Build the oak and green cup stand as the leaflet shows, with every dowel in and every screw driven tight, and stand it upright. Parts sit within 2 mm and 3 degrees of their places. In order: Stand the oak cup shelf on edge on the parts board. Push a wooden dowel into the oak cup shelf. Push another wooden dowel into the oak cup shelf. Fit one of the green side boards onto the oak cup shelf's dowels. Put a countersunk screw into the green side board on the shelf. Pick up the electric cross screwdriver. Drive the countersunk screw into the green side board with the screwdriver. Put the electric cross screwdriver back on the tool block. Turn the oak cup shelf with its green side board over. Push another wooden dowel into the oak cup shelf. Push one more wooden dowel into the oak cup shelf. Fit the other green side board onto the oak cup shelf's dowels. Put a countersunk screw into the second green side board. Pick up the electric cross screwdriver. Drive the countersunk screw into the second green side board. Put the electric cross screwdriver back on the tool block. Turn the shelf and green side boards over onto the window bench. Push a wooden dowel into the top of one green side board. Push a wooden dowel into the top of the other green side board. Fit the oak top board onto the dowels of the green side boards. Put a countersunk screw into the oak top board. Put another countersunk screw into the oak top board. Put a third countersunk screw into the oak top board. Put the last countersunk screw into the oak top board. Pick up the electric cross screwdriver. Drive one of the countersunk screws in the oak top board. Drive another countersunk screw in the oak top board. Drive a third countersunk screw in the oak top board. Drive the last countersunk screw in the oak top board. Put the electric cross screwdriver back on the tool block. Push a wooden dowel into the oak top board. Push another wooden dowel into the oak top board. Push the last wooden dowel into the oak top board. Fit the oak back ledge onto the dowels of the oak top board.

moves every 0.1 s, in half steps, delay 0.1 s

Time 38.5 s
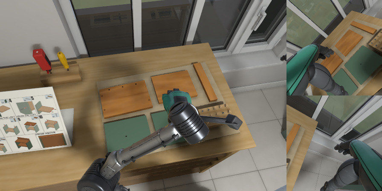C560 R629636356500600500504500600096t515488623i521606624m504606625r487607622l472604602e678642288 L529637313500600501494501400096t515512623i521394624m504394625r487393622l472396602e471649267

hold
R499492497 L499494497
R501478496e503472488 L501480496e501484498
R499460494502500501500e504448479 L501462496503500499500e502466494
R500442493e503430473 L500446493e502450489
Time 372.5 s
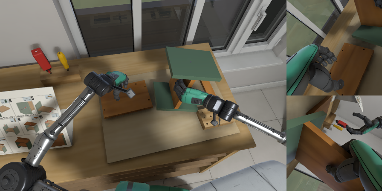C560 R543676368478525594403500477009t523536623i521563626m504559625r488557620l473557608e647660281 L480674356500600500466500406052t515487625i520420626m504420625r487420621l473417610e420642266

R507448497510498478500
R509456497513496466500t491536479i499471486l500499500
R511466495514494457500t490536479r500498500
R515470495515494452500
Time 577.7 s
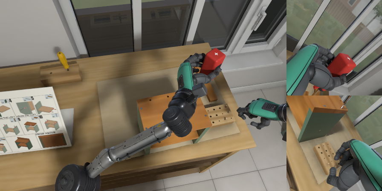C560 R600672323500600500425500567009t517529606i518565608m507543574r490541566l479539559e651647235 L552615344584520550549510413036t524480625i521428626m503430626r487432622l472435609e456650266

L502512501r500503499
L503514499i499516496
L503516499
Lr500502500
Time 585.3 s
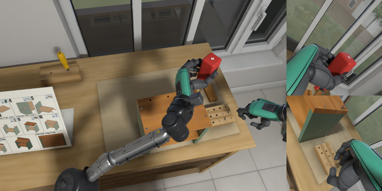C560 R599672323500600500425500567009t517529606i518565608m507543574r490541566l479539559e651647235 L552621343584518552550512414035t527478624i520427626m504430625r487433621l473436609e455654264

hold
hold
L508532505
hold
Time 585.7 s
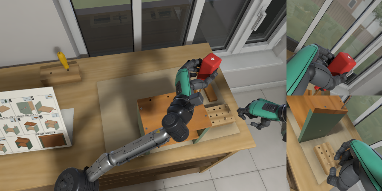C560 R599672323500600500425500567009t517529606i518565608m507543574r490541566l479539559e651647235 L552621343584518552550512414035t527478624i520427626m504430625r487433621l473436609e455654264

hold
hold
hold
hold
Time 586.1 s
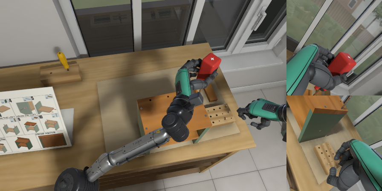C560 R599672323500600500425500567009t517529606i518565608m507543574r490541566l479539559e651647235 L551621343584518552550512414035t527478624i520427626m504430625r487434621l473436609e455654264

hold
hold
hold
hold
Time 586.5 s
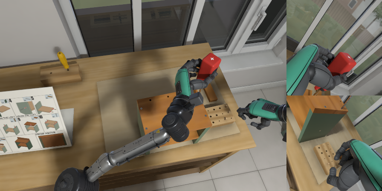C560 R599672323500600500425500567009t517529606i518565608m507543574r490541566l479539559e651647235 L551621343584518552550512414034t527478624i520427626m504430625r487433621l473436609e455654264

hold
hold
L505514503t495456480i500529491m500514496
L502498501t493463486i500525493m500512497r501504499
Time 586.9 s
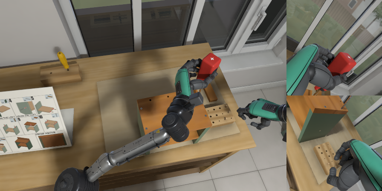C560 R599672323500600500425500567009t517529606i518565608m507543574r490541566l479539559e651647235 L551621343584518552550512415035t527478624i520427626m504430625r487434621l473436609e455654264

L502486501t493470490i500521495m500510497
L500474500496504499500t493473492i499518495m500509497r501504499
L499468497t495476493i499516496m501508497r500504499
L499468494t496478494i500514497m501507498r500503499
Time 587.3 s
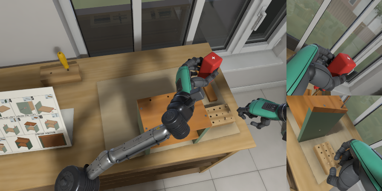C560 R600672324500600500425500567009t517529606i518565608m507543574r490541566l479539559e651647235 L552619344584520550549509413036t523480625i521428626m503430626r487433622l473436609e455652265

L501478496t498479495i500513497m501506498
Lt498480496i500512498
L500498500t499480496i499511498r501503499
Lt499480496m500505499
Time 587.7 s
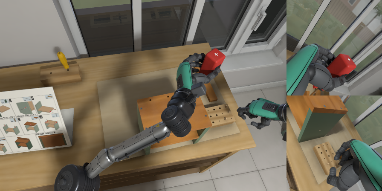C560 R600672323500600500425500567009t517529606i518565608m507543574r490541566l479539559e651647235 L552614343585521549549509413037t522481625i521429626m504430625r487432622l473436609e456650266

L494496498t500481496i500510498r500502499
L466482497500498500500t501481496e474488492
L436468496500496500500e456482483
L410472498500492500500r501501500e439484472
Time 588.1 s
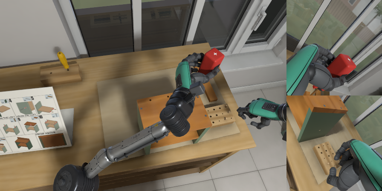C560 R600672324500600500425500567009t517529606i518565608m507543574r490541566l479539559e651647235 L549613343584521550549509413037t522481625i521429626m503430626r487432621l473436609e454649265

L401486502500492500500
L397496504499490502500
L399494505499490502500
L400494504498490499500e441492454
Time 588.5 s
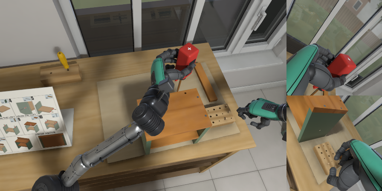C560 R600672323500600500425500567009t517529606i518565608m507543574r490541566l479539559e651647235 L529610344581521555554509416037t523481625i521428626m503430626r487432622l473436609e441647258

L400494504498492499500e444488451
L398494502500490500500e447488449
L398494502499490502500e451488447
L400496504499490502500e458488451
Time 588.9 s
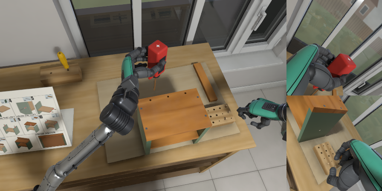C560 R600672324500600500425500567009t517529606i518565608m507543574r490541566l479539559e651647235 L511609345578521559559508419037t523481625i521428626m503430626r488432622l473436609e430645248

L399492505500490500500e461486450
L399496505500490500500e465486451
L405492502500490500500e472484455
L440494501
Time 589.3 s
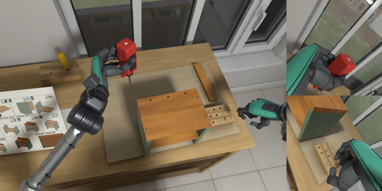C560 R600672324500600500425500567009t517529606i518565608m507543574r490541566l479539559e651647235 L486608347573522565565508425037t523481625i521428626m503430626r488432622l473436609e422642237

hold
L501500498
hold
hold
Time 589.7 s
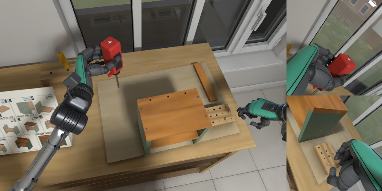C560 R600672323500600500425500567009t517529606i518565608m507543574r490541566l479539559e651647235 L478608347571522567567508426037t523481625i521428626m503430626r488432622l473436609e419641234

B504499502
B510499505
B516498508
B522497511
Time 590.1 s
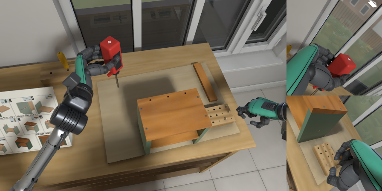C560 R599672324500600500425500566009t517529606i518565608m507543574r490541566l479539559e651647237 L478608347571522567567508427037t523481625i521428626m503430626r488432622l473436609e419641235

B529495514
B534495517
B536495518
B538495519
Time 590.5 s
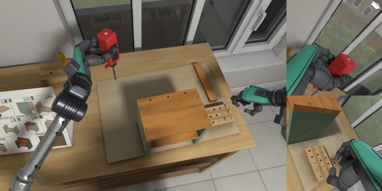C560 R596672339500600500422500563009t517529606i518565608m507543574r490541566l479539559e651647253 L474608357568522570570508429037t523481625i521428626m503430626r488432622l473436609e420641241

L498498499 B539495520
B538495520
B536495518
B533495516
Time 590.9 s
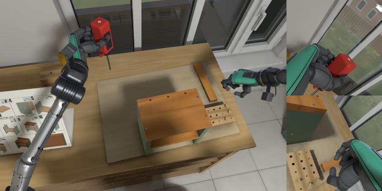C560 R591672358500600500419500559009t517529606i518565608m507543574r490541566l479539559e651647275 L468608369564522574574508434037t523481625i521428626m503430626r488432622l473436609e421641250

B529496514
L501496496500500500500 B523497512
B516498509
Lt501482497i499511498m501506498r499502500 B509498505
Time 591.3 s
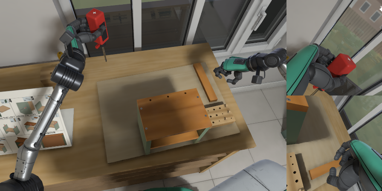C560 R587673372500600499417500555009t517529606i518565608m507543574r490541566l479539559e650647291 L463608378560523576577508437037t523481625i521428626m503430626r488432622l473436609e421641257

hold
hold
hold
hold
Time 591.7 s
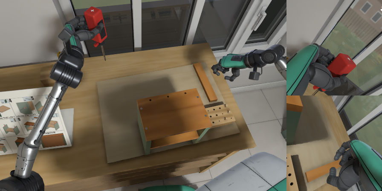C560 R586672375500600500416500554009t517529606i518565608m507543574r490541566l479539559e649647295 L462608379560523577578508437036t524480625i520428626m504430626r486433622l473436609e421641258

hold
hold
hold
hold
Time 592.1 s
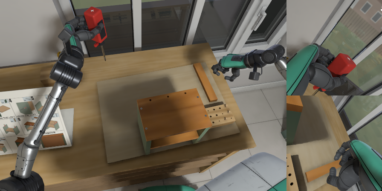C560 R585672375500600500416500554009t517529606i518565608m507543574r490541566l479539559e649647295 L462608379560523577578508437036t524480625i520428626m504430626r486433622l473436609e421641259

L463516502500486500500
L425538506502470501500
L405548507501462503500
L406546508501462503500
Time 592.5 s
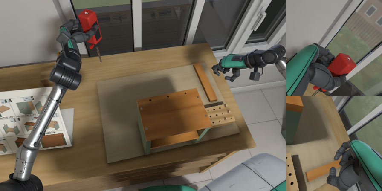C560 R586672374500600500416500554009t517529606i518565608m507543574r490541566l479539559e649647295 L455612380552523583583508445036t524480625i520428626m504430626r486433622l473436609e420641256

L408546509502464501500
L410546510502464501500
L410546510501462503500
L410546510501462503500
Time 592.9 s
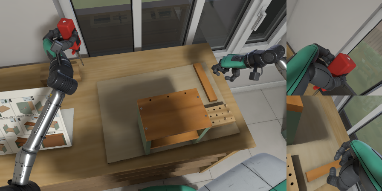C560 R585672374500600500416500554009t517529606i518565608m507543574r490541566l479539559e649647295 L434622383528523593595510469036t524480625i520428626m504430626r486433622l473436609e420644254

L410548510502462501500e506512516
L409548512502462501500e511518524
L411546516501462503500e516524534
L413548519501460503500e523526546
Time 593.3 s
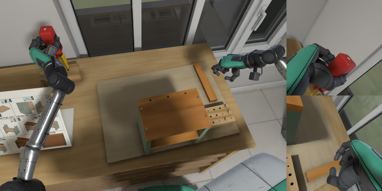C560 R585672374500600500416500554009t517529606i518565608m507543574r490541566l479539559e649647295 L414633385502522598599512495036t524480625i520428626m504430626r486433622l473436609e421647257

L416550529502458501500e535532564
L423550538502458501500e548532580
L433554544502458501500e562526591
L443552544502462501500e568512593
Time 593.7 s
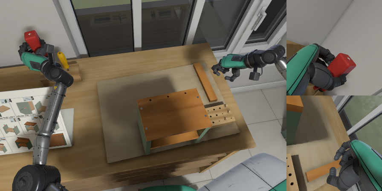C560 R585672374500600500416500554009t517529606i518565608m507543574r490541566l479539559e649647295 L397642390478521595597513520036t524480625i520428626m504430626r486433622l473436609e428653269

L465548535500474500500
L486542522500488500500
L496524509
L500508500500498500500
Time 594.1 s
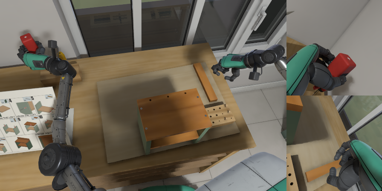C560 R585672375500600500416500554009t517529606i518565608m507543574r490541566l479539559e649647295 L386654399457521588590514541036t524480625i520428626m504430626r486433622l473436609e439655283

hold
hold
hold
hold
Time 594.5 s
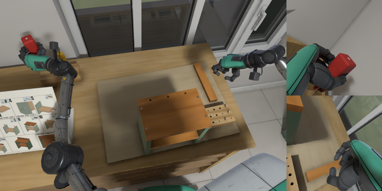C560 R585672374500600500416500554009t517529606i518565608m507543574r490541566l479539559e649647295 L386655399456521587590514542036t524480625i520428626m504430626r486433622l473436609e440655284

L500506500
L501516503
L501520503
L502518501
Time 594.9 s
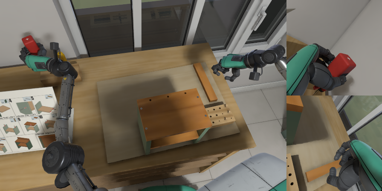C560 R585672374500600500416500554009t517529606i518565608m507543574r490541566l479539559e649647295 L386657399456521587590514542036t524480625i520428626m504430626r486433622l473436609e441656284

L501514498
L501512498
L501506498
Lm500505498r500502499
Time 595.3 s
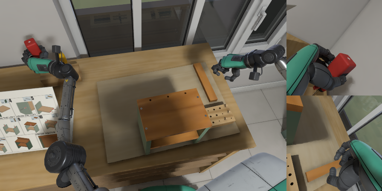C560 R585672374500600500416500554009t517529606i518565608m507543574r490541566l479539559e649647295 L386661399456521587590514542036t524480625i520428626m504430626r486433622l473436609e441657285

hold
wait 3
L499496497
hold
hold
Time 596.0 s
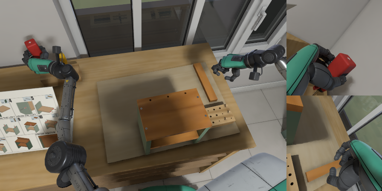C560 R585672374500600500416500554009t517529606i518565608m507543574r490541566l479539559e649647295 L386662399456521587590514542036t524480625i520428626m503431625r486433621l473436609e442657285

hold
L501512498
L501526498
L501536498
L501538498
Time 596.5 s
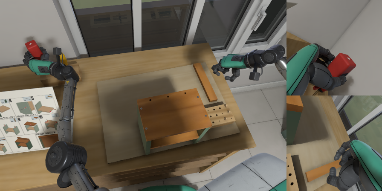C560 R585672374500600500416500554009t517529606i518565608m507543574r490541566l479539559e649647295 L386664399456521587590513542036t524480625i520428626m503431625r486433621l473436609e442658285

L501538498
L503532499
L501524498
L501516498t500487497i500508498m500504499r501500500
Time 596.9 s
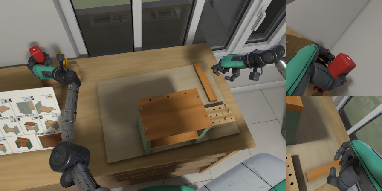C560 R585672374500600500416500554009t517529606i518565608m507543574r490541566l479539559e649647295 L386673399456521588590514542036t524480625i520428626m503431625r486433621l473436609e444661285

L501508498t500496500i500503500m500501500r501500500
Lt500501500i500499500m500499500r500499500l500499500
Lt500501500i500498500m500498500r499499500l500498500
Lt500501500i500498500m500498500r499498500l500497500
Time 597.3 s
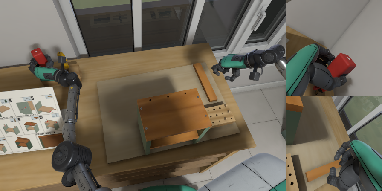C560 R585672374500600500416500554009t517529606i518565608m507543574r490541566l479539559e649647295 L386675399456521588590513542039t524482625i520428626m503430626r487433621l473436609e445661286

Lt500502500i500498500m500497500r500497500l500497500
Lt499505500i500494500m500494500r500492500l500493500
Lt495506499i501492499m501492499r501488500l500485500
Lt494503499i501495499m501493500l500486500
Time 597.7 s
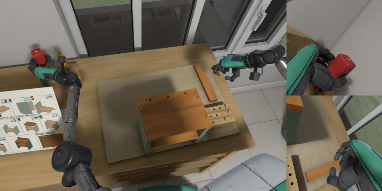C560 R586672374500600500416500554009t517529606i518565608m507543574r490541566l479539559e649647295 L386675399456521588590513542045t524485625i520424626m503426626r486429621l473432609e445661286

Lt494500499m501496500
Lt496499500
Lt497499500
hold
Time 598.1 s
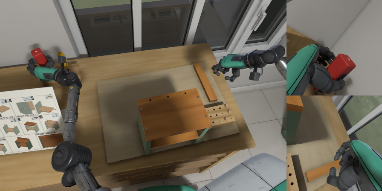C560 R586672374500600500416500554009t517529606i518565608m507543574r490541566l479539559e649647295 L386675399456521588590513542053t516487624i521419625m504419625r487419621l473418609e445661286

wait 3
L500500500
hold
L500500500
hold
hold
Rt500499501i499501502m500500501 Li500501500
Rt501493509i499509511m499501512
Rt501479517i500525517m498510532
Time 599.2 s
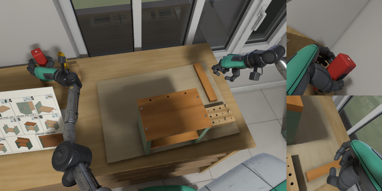C560 R586672374500600500416500554010t517529607i517566610m507543575r490541566l479539559e649647295 L386675399456521588590513542052t515487624i521420625m504419625r487419621l473418609e445661286

Rt501469516i503534513m499538546
Rt498468508i506527505m501560537
Ri506513500m502546518
Rt497489498i504506499m501528502
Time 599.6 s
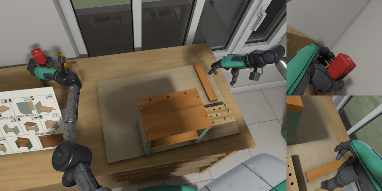C560 R586672374500600500416500554086t517494625i521602625m506589626r490541566l479539559e649647295 L386675399456521588590513542052t515487624i521420625m504419625r487419621l473418609e445661286

Rm500511499
hold
R501502496t500502500i500496501m500497500 L501498498
R508520469500504500500t500508501i500490501m500489500 L513494477
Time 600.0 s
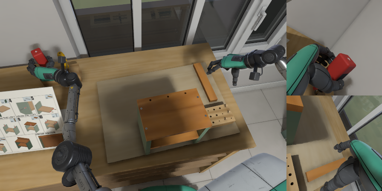C560 R586672374500600500416500554096t515488623i524606624m506606625r490541566l479539559e649647295 L386675399456521588590513542052t515487624i521420625m504419625r487419621l473418609e445661286

R519542438500508500500t500513501i500488501m500488500 L526486453e447510442
R525554418500510500500t500515501i500489500m500488500 L538478441499500502500
R524554413500510500500t500513500i500489500m500488500 L548472448
R524556416500510500500t500513500i500489500m500488500 L556470462
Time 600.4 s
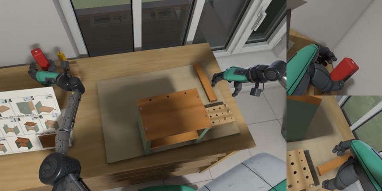C560 R589681362500600500419500559073t515503624i523591626m506591625r490541566l479539559e658648285 L392672390456521587590514542052t515487624i521420625m504419625r487419621l473418609e437663277

R525556418500510500500t500514500i500489500m500488500 L558468474
R523556417498510499500t500512500i500489500m500488500 L562468478
R521554421498510499500t500510500i500489500m500488500 L560468477
R513536447499506502500t500509500i500488500m500488500 L540478483
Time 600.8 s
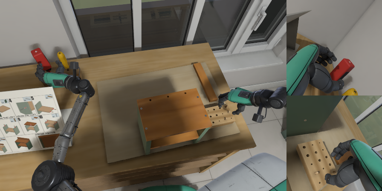C560 R594693344501600500424500565043t515518624i523577626m506576625r490541566l479539559e668646268 L404666384456521587590514542052t515487624i521420625m504419625r487419621l473418609e433663271

Rt500509500i500487500m500489500 L516490494
R501502498t500509500i500494500m500495500
Rt500503500i500495500m500496500
Rt500504500
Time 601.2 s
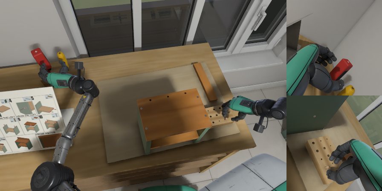C560 R596696340500600500425500566021t515529625i523564626m506564625r490541566l479539559e671643262 L407664383456521587590514542052t515487624i521420625m504419625r487419621l473418609e432663270

R500498500t500500499i500497500l500501500
Rt500501500i500499500
Rt500501500 L501496498
hold
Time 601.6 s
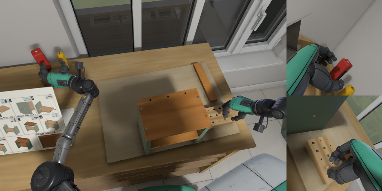C560 R596696340500600500425500566017t515530624i523562626m506563625r490541566l478539559e670643262 L408663383456521587590514542052t515487624i521420625m504419625r487419621l473418609e432663270

hold
hold
R500518500
R502536501
R502540501
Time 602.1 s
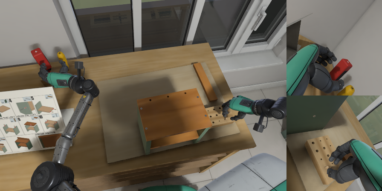C560 R596697340500600500425500566016t515531624i523562626m506563625r490541566l478539559e670643262 L408663383456521587590514542052t515487624i521420625m504419625r487419621l473418609e432663270

R500530500 L500500500
R501516498
R501506498
hold
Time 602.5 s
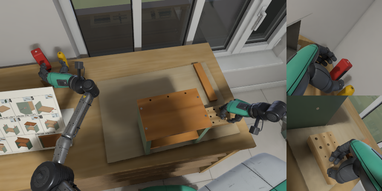C560 R596704340500600500425500566016t515531624i523562626m506563625r490541566l478539559e670645262 L408663383456521587590514542052t515487624i521420625m504419625r487419621l473418609e432663270

Rt500503500i500496500m500497500
Rt500505500i500493500m500495500
Rm500495500
Rt499505500i500493499m500495500
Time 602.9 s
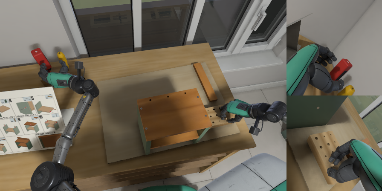C560 R596704340500600500425500566011t516533624i524559626m506560625r490541566l478539559e670645262 L408663383456521587590514542052t515487624i521420625m504419625r487419621l473418609e432663270

Rt499504500i500494499m500495500
Rt500505500m500495500
R500498500t500503500m500495500
R500490500t500501499i500500499m500500499
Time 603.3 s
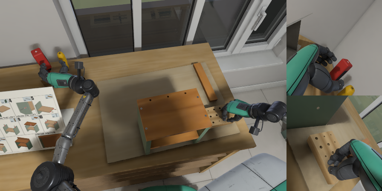C560 R596704340500600500425500566000t515538625i524551625m506555626r490541566l478539559e670645262 L408663383456521587590514542052t515487624i521420625m504419625r487419621l473418609e432663270

R500480500r500500499
R500476500i500501500l500500499
R500472500
R496458502
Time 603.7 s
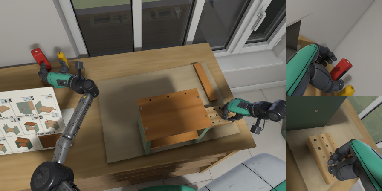C560 R596701340500600500425500566001t515538624i524552625m506555625r490541565l478539559e670644262 L408663383456521587590514542052t515487624i521420625m504419625r487419621l473418609e432663270

R489440505
R470432514i500499500
R450430525e477514557
R435430534e468516575
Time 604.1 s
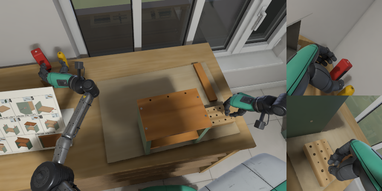C560 R593690341500600500425500566001t515538624i524552625m506555625r490541565l478539558e670644264 L408663383456521587590514542052t515487624i521420625m504419625r487419621l473418609e432663270

R428428537 Le496494499
R426428535
R426428535
R426428535
